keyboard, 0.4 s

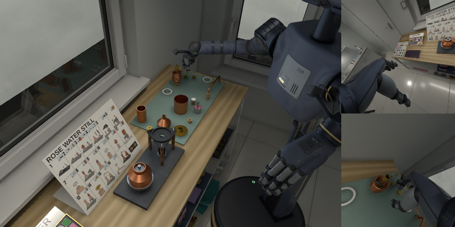R 111 941 1470, 1 100 -1, -17 1 99, 36, tips 15 21 124, 24 72 125, 7 72 125, -10 41 66, -22 39 60. L 280 557 410, 0 100 0, 94 0 33, 96, tips 15 12 123, 21 -106 124, 4 -106 125, -13 -107 122, -28 -104 102. Base. Camera 1077, 1 66 75, 100 -2 0

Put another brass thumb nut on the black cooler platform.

R> d5 f47 w75 e6 x1
